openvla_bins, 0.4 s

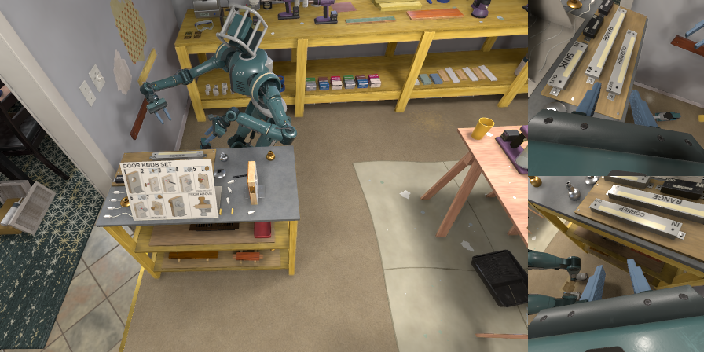R -586 -333 1753, 48 85 19, -77 52 -36, 39. L -310 -212 1599, -72 51 47, -14 -77 62, 50. Base. Camera 1258, -6 -62 -78

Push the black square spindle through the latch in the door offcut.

128 128 128 128 128 128 91 128 128 128 128 128 128 116 155 118 139
